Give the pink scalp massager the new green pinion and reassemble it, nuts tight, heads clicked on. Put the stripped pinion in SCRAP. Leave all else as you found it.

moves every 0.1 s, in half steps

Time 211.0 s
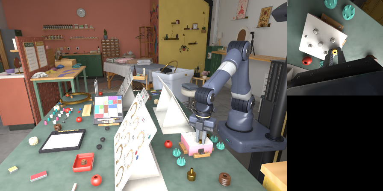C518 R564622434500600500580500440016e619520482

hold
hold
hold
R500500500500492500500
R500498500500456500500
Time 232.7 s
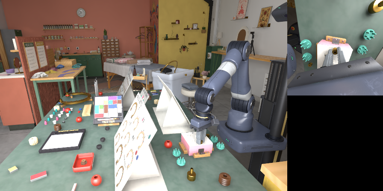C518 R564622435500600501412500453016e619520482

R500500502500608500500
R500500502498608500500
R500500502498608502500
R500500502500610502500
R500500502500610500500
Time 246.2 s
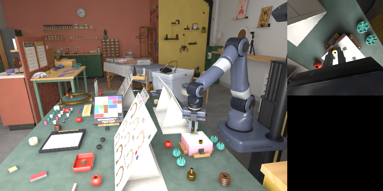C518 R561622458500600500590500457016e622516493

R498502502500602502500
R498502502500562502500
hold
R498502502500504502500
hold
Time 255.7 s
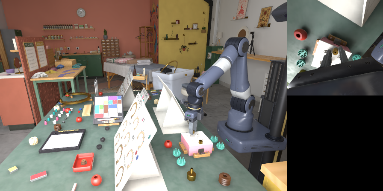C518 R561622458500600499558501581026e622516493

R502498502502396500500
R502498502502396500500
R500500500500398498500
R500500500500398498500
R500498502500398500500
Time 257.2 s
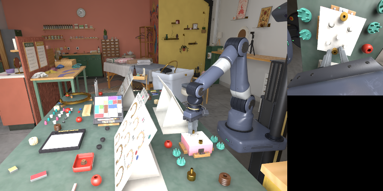C518 R561622458501600500427501432026e622516493

R502498502500398502500
R500500500500400502500
R500500502500400500500
R502500502502398500500
R502498502500404500500
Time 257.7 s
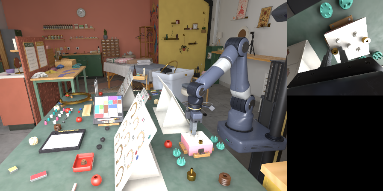C518 R561622458499600500514501401026e622516493

R502498500500440500500
R500498502
hold
R500500502500500500500
hold
R502498502500500500474
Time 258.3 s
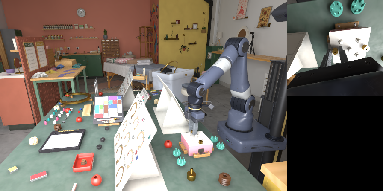C518 R561622458499600500531501405026e622516493

R502498502
hold
hold
R500500502500508500500
R500500502500546500500
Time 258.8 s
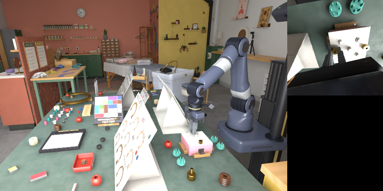C518 R561622458499600500524500403016e622516493

R500500502500588500500
R500500502498606500500
R500500502498608500500
R500500502500608500500
R500500500500608500500
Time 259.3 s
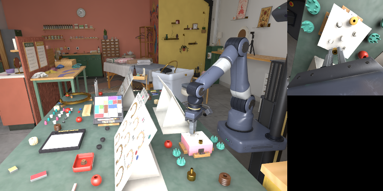C518 R561622458500600501431501428016e622516493

R500500500500610500500
R500500500498610502500
R500500500498610502500
R500500500500610500500
R500500500500610500500
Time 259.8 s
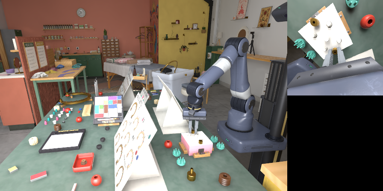C518 R561622458501600501403501523016e622516493

R498500500498610502500
R498500500498610502500
R498500500500610502500
R498500500500610502500
R498500500500610502500
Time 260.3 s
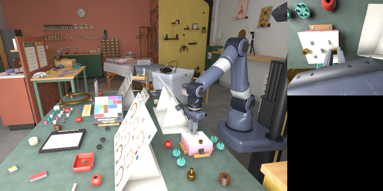C518 R561622458501600500471500596016e622516493

R498500500500610502500
R498500502500612502500
R498500502500608502500
R498500502500610502500
R498500502500608502500
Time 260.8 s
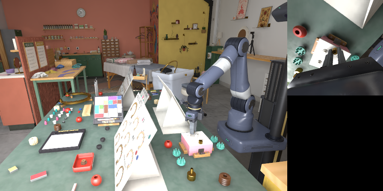C518 R561622458501600499568500573016e622516493

R498500502500610502500
R498500502500610502500
R498500504500612502500
R498500504500610502500
R498500504502610502500
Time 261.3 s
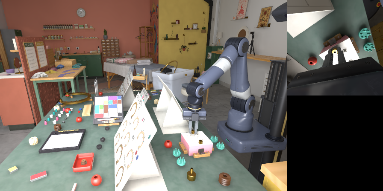C518 R561622458501600499597499478016e622516493

R500500504502612502500
R500500504500604502500
R500500502500564502500
hold
hold
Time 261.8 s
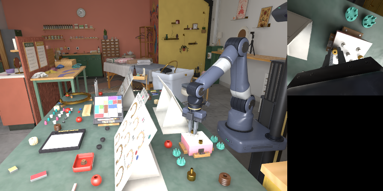C518 R561622458500600500568500426016e622516493

hold
R500500502500500502510
hold
hold
hold
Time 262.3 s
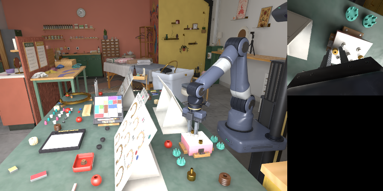C518 R561622458500600500567500426026e622516493

R502498502502476500500
R502498502502430500500
R500500502500400500500
R500500502500392500500
R502498502500390500500
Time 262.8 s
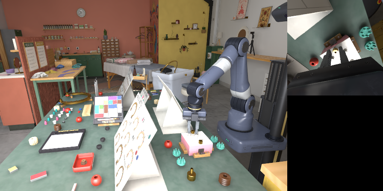C518 R561622458499600500600501493026e622516493

R502498500500392500500
R500500502500390500500
R500500502500388500500
R502498502502392500500
R502498500502392500500
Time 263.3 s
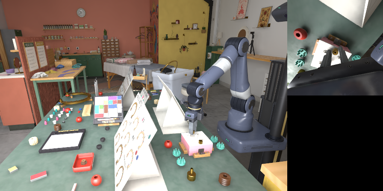C518 R561622458500600500565501576026e622516493

R502498500500390498500
R500500502500390498500
R500500502500392500500
R502498502500390500500
R502498502500388500500
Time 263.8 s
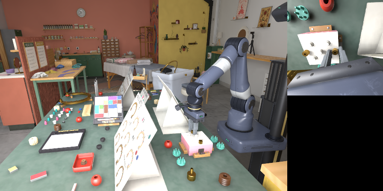C518 R561622458501600500466500594026e622516493

R500498502500392500500
R500500502500392500500
R500500502500390500500
R502498500500392500500
R502498500500392500500
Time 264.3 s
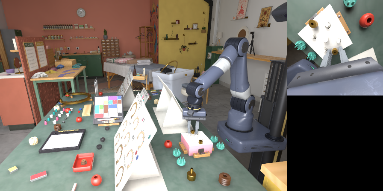C518 R561622458501600500400501508026e622516493

R500500502500390502500
R500500502500388502500
R502498502502390500500
R502498502502390500500
R500500502500392500500
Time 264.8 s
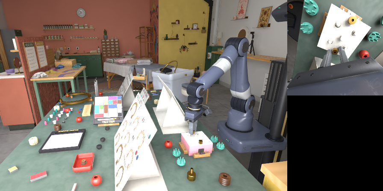C518 R561622458500600501444500417026e622516493

R500498502500392500500
R502498502500392500500
R502498500500390500500
R500500500500416500500
R500500502500460500500
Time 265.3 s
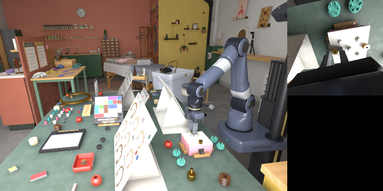C518 R561622458500600500529500404026e622516493

hold
hold
hold
R502498500500500500473
hold
hold
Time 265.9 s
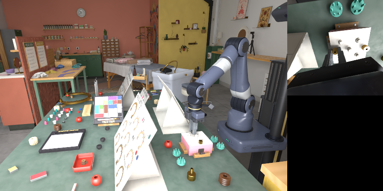C518 R561622458500600500531500405017e622516493

hold
hold
hold
R500500502500524500500
R500500502500566500500
R500500502500594500500
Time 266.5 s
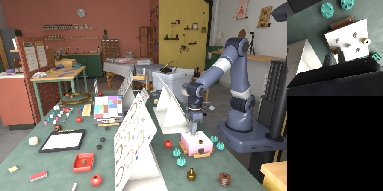C518 R561622458500600500498500400016e622516493

R500500502500602500500
R500500502500602500500
R500500502500600502500
R500500500500602502500
R500500500500602500500
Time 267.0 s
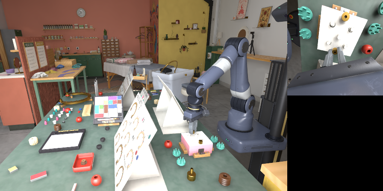C518 R561622458500600501416501445016e622516493

R500500500498602502500
R500500500498602502500
R500500500500602500500
R500500500500602502500
R498500500498600502500
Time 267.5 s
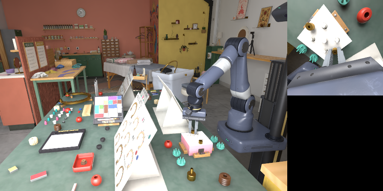C518 R561622458501600501408500539016e622516493

R498500500498602502500
R498500500498602502500
R498500500500602502500
R498500500500602502500
R498500500500602502500
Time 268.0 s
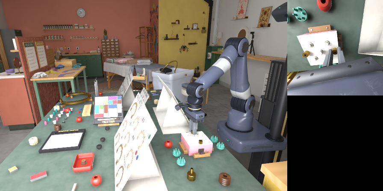C518 R561622458501600500480500598016e622516493

R498500502500604502500
R498500502500604502500
R498500502500604502500
R498500502500602502500
R498500502500602502500
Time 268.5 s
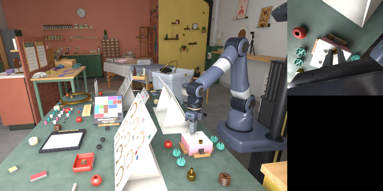C518 R561622458501600499570500571016e622516493

R498500502500602502500
R498500504500602502500
R498500504502602502500
R498500504502604502500
R498500504500602502500
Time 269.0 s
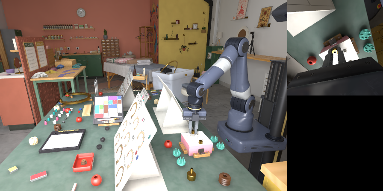C518 R561622458500600500598500482016e622516493

R500500504500602502500
R500500504500604502500
R500500504500578502500
R500500502500538502500
hold
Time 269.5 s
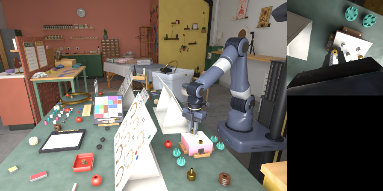C518 R561622458500600500567500426016e622516493

hold
R500500502500500500510
R500500504500500500509
hold
hold
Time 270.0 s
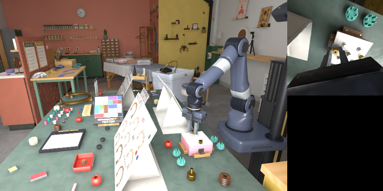C518 R561623458500600500567500425025e622516493

R502498500500492502500
R502498500500456502500
R502498502500418500500
R500500502502400500500
R500500500502398500500
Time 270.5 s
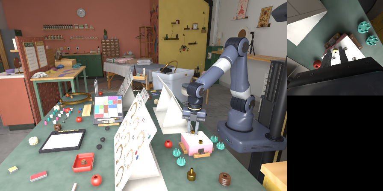C518 R561622458499600500595500468025e622516493

R502498500500396500500
R502498502500398500500
R500498502500398500500
R500500502500398498500
R502500502500398498500
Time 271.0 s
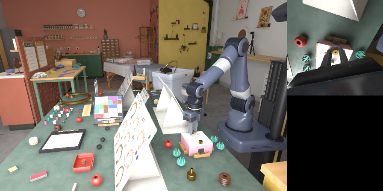C518 R561622458500600500573500568025e622516493

R502500502500396500500
R502498502500396500500
R500498502500396500500
R500498500500398500500
R502500500500400500500
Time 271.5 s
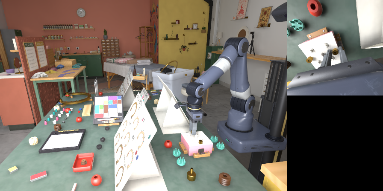C518 R561622458501600500484500599025e622516493

R502500502500398500500
R500498502500396500500
R500498502500398500500
R502500502502396500500
R502500502502398500500
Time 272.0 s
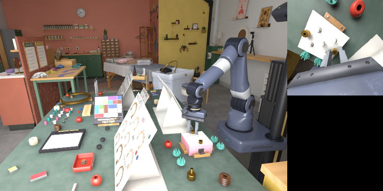C518 R561622458501600501409500541025e622516493

R500498500500398500500
R500498502500398500500
R500498502500396500500
R502498502500398500500
R502500502500398500500
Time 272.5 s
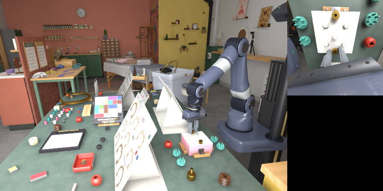C518 R561622458500600501410501457025e622516493

R500500500500398500500
R500498500500398500500
R502498502500396500500
R502500502500400500500
R500500502500398500500
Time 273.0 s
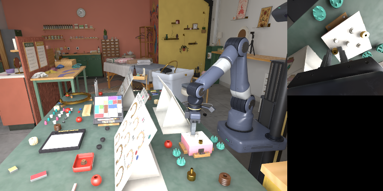C518 R561622458500600500495500400025e622516493

R500498502500406500500
R502498502500440500500
hold
hold
hold
R500500502500500500474
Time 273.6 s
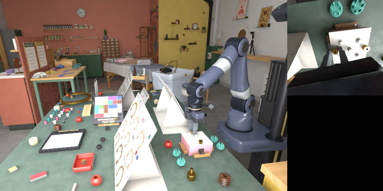C518 R561622458500600500531500405025e622516493

hold
hold
R502498502
hold
hold
R502498502500526500500
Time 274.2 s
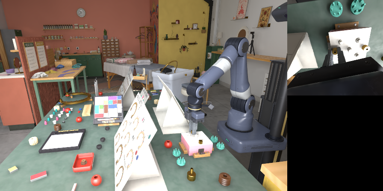C518 R561623458500600500528500404016e622516493

R502498502500568500500
R502498502500598500500
R502498502500608500500
R502498502500608502500
R502498500500608502500
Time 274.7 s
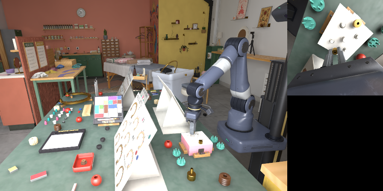C518 R561623458500600501440501420016e622516493

R500498500500608500500
R500498500498610500500
R500498500498610502500
R500498500498610502500
R500498500498608502500
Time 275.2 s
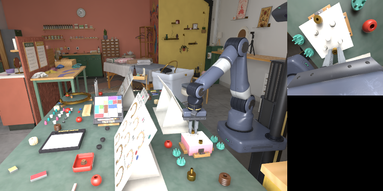C518 R561623458501600501401501512016e622516493

R500498500498608502500
R498498500498608502500
R498498500500608502500
R498498500500608502500
R498498500498608502500
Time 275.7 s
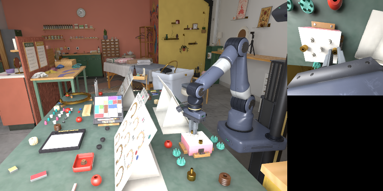C518 R561623458501600500459500591016e622516493

R498498500500610502500
R498498500500608502500
R496498502500608502500
R496498502500608502500
R496498502500608502500
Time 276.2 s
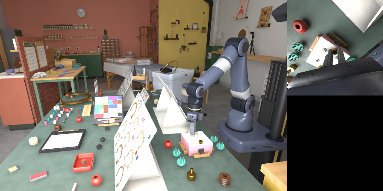C518 R561623458501600500558500582016e622516493

R498498502500610502500
R498498502500610502500
R498498502500610502500
R500498500500612502500
R500498500498610502500
